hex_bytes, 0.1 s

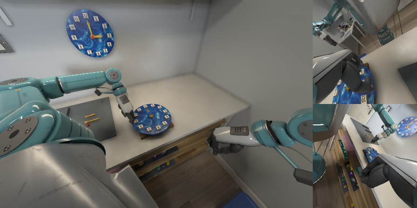R 209 359 165, 0 100 0, -85 0 53, 0, tips 11 42 121, 22 48 125, 3 51 126. L -146 417 356, -2 100 -1, -67 0 74, 20, tips 17 -22 106, 17 -72 108, 7 -43 74. Base. Head 47 41. Camera 502, 0 66 76, 100 0 0

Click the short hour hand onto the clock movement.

800800800800800800FFF80080080080080080080080080083888C80A8068045CCC83800800800800800800800800800800800800800800
